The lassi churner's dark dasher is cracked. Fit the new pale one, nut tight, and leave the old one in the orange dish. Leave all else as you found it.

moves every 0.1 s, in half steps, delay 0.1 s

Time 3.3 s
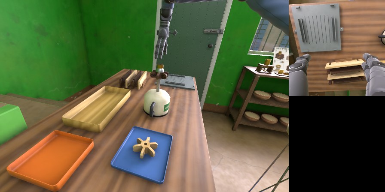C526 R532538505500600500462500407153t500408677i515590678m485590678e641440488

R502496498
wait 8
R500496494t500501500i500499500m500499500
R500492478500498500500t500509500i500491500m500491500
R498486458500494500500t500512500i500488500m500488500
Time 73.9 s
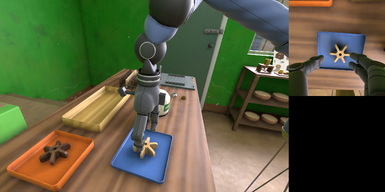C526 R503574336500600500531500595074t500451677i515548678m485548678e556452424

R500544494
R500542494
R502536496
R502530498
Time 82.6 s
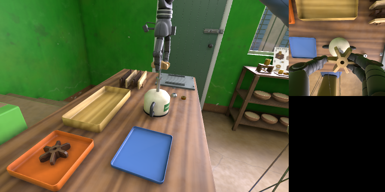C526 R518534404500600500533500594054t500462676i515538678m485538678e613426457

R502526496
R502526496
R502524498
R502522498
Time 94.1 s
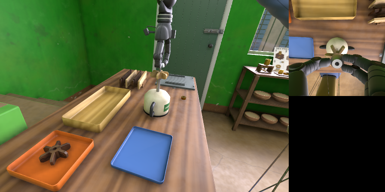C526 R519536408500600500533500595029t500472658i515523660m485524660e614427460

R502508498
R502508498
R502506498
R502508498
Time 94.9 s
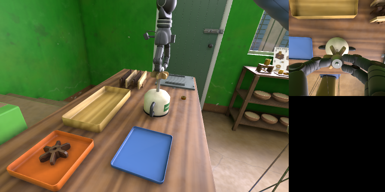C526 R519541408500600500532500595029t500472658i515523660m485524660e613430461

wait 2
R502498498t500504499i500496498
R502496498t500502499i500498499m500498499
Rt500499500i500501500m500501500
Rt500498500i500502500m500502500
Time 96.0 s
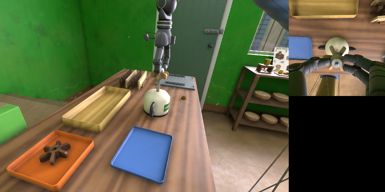C526 R520542408500600500533500595036t500469658i515527660m485527660e613430461

R502446498
R508418502
R526414518500502500500e546462498
R558438544500504500500e570472526
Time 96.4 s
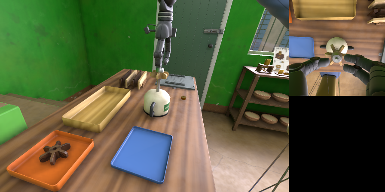C526 R520532408500600500533500595036t500470658i515528660m485528660e616426460

R586466566500506500500
R598484575500506500500
R600496575502506498500
R600504573502506498500e594516563
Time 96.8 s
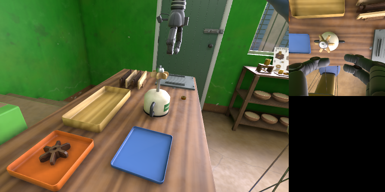C526 R535523420499600499536501593036t500470658i515528660m485528660e634422470

R598516571502508498500e594522563
R594534569500508498500e586536566
R584560564500508498500e570550566
R566586550502508498500e546558560
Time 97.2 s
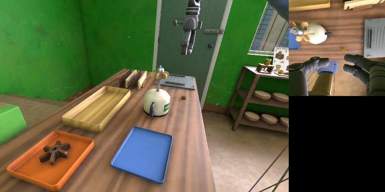C526 R556527436499600500541501591036t500470658i515528660m485528660e654427484

R546606532502508498500e520562550
R526618516502506498500e496562542
R512622506500506500500e480564536
R506624500500506500500e470562530
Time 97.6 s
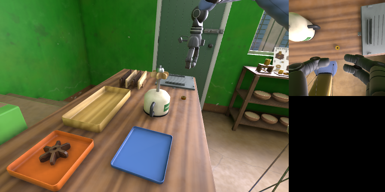C526 R566549444500600500545500589036t500470658i515528660m485529660e660439494

R504618498500506500500e468562526
R502606498500506502500e470558522
R502586498e478558524
R502562496500502502500e484562526
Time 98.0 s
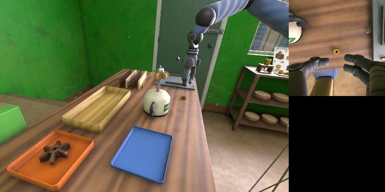C526 R566574445501600500549500587036t500470658i515528660m485528660e652451499

R502538496e492556524
R502514498e498532514
Re502514506
hold
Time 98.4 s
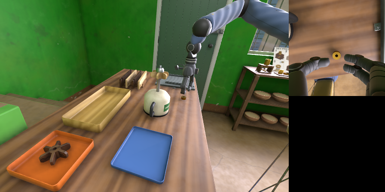C526 R566584445500600500550500587036t500470658i515528660m485529660e650460502

hold
R498516498
R498536496
R500548496
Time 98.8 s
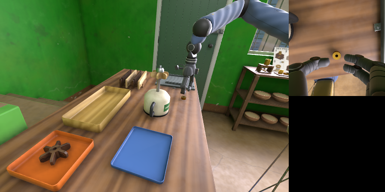C526 R566585445500600500550500587036t500470658i515528660m485528660e649461503

R500548496
R502540496
R500526498e494530510
R500510498e502522510
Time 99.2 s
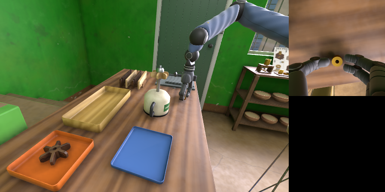C526 R566595445501600500550500587036t500470658i515528660m485528660e645466504

R500502498e502514506
Ri500501501
hold
Rt500505500i500497501m500497501
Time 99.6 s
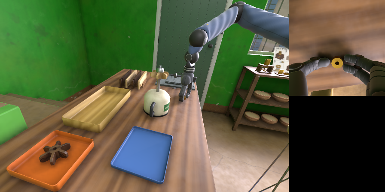C526 R566596444500600500550500587036t500470658i515528659m485528659e645468504

Ri500496501m500496501
hold
Rt500503501i500496501m500496501
Ri500496501m500496501
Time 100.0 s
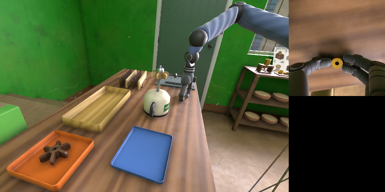C526 R566596445500600500550500587028t500474658i515525659m485525659e645468504

Rt500502501i500496501m500496501
Rt500503500i500496500m500496500
Rt500503500i500496500m500495500
Rt500499500i500496500
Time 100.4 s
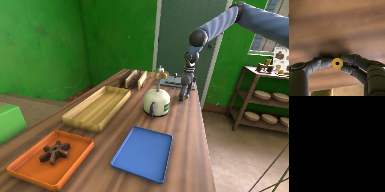C526 R566596444500600500550500587023t500476659i515521660m485521660e645468504

Ri500496500m500501500
Rt500500499i500501500m500499500
Rt500503499i500500499m500499500
Rt500506498i500499499m500497499
R502502498
Ri500497499m500496499
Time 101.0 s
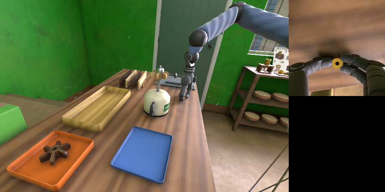C526 R566596445500600500550500587020t500477658i515519659m485520659e645468504

hold
hold
R502482498i500497500
R502460498
R500426498500496502500
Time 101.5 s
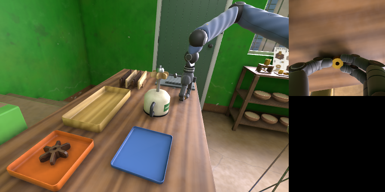C526 R566595445500600500550500587019t500478657i515519659m485520660e646468504

R500400496500490500500t500505499i500496499m500495498e530454490
R500380496502480500500e530442484
R500370496502470500500e534438482
R500366498500460498500e534438480
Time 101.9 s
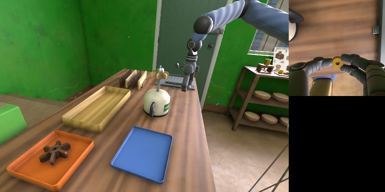C526 R566577445499600500543500590018t500479658i515519660m485520660e652459503

R500368498500456498500e530440476
R492368492500452498500e520438470
R482370484500448498500e506434464
R464380468502446498500e482432454
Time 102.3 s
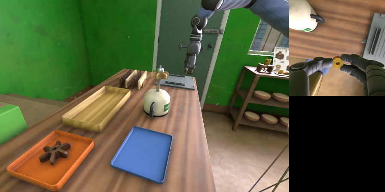C526 R566550444499600500514501599018t500479658i515519660m485520660e659446498

R446392454502444498500e458434444
R426420438500446498500i500495497m500494497e434442436
R412444429500446500500e418450430
R404470421500448500500
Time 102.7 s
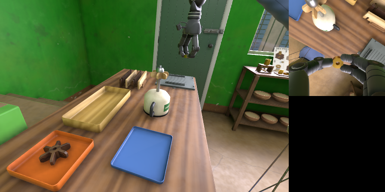C526 R555528436500600500475500597018t500479658i515519660m485520660e651432486

R400484417500452500500
R400494417500456502500
R404500419500462502500e408486425
R416514428500470502500e428474418
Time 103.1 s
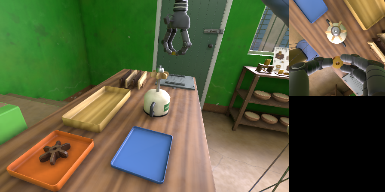C526 R534525419501600500443501582018t500479658i515519660m485520660e630425470

R432530442500478502500e448468420
R462538466500488504500e468484456
R486538486e484508494
R500522500498500504500
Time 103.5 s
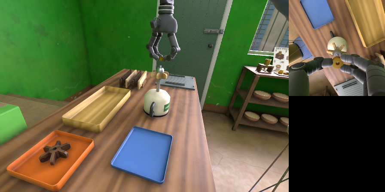C526 R520530407501600501430500571018t500479658i515519660m485520660e618419453

R502508500498500502500
hold
hold
hold
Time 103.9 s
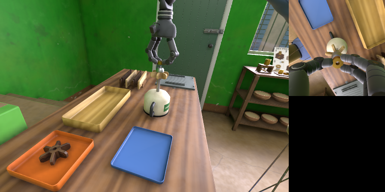C526 R519533408500600500429500571018t500479658i515519660m485520660e617421455

hold
R502500498
R502502498
R502504496
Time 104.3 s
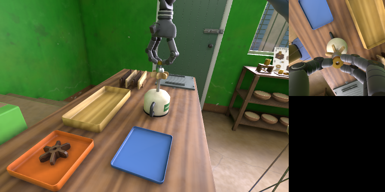C526 R519534408500600500429500571018t500479658i515519660m485520660e617421455

R502504496
R502504496
R500502498
R500502498
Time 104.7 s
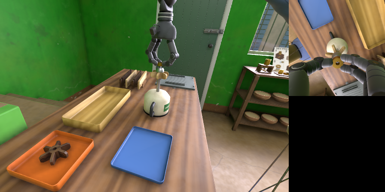C526 R520535407500600500430500571018t500479658i515519660m485520660e617422455

R500504498
R502502498
R502498498
hold
